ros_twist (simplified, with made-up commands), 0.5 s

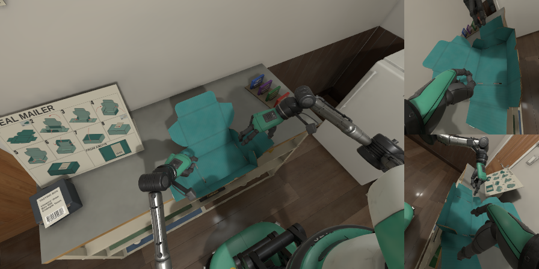R 467 -101 938, 3 8 -100, 24 97 8, 96, tips 15 -10 123, 24 103 125, 6 106 125, -10 40 66, -22 39 60. L 492 190 877, 4 -7 -100, -59 80 -8, 0, tips 33 -80 94, 29 -110 121, 5 -40 65, -10 -37 59, -22 -37 55. Base. Camera 222 260 1578, 47 -25 -85, -46 -89 0

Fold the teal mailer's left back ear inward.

right_twist: {linear: {x: 0.034, y: 0.148, z: -0.131}, angular: {x: -0.15, y: 0.03, z: 0.32}}
right_gripper: {position: 0.057}
right_thumb: {thumb_x: 0.000, thumb_y: 0.027, thumb_z: 0.001}
right_index: {index_x: 0.000, index_y: -0.035, index_z: 0.001}
right_middle: {middle_x: 0.000, middle_y: -0.040, middle_z: 0.000}
right_ring: {ring_x: 0.000, ring_y: 0.000, ring_z: 0.000}
right_little: {little_x: 0.000, little_y: 0.000, little_z: 0.000}
left_twist: {linear: {x: 0.113, y: 0.144, z: -0.076}, angular: {x: 0.00, y: 0.00, z: 0.14}}
left_gripper: {position: 0.000}
left_thumb: {thumb_x: 0.000, thumb_y: 0.004, thumb_z: 0.001}
left_index: {index_x: 0.000, index_y: 0.000, index_z: 0.000}
left_middle: {middle_x: 0.000, middle_y: 0.000, middle_z: 0.000}
left_ring: {ring_x: 0.000, ring_y: 0.000, ring_z: 0.000}
left_little: {little_x: 0.000, little_y: 0.000, little_z: 0.000}
cmd_vel: {linear: {x: 0.000, y: 0.000}, angular: {z: 0.000}}
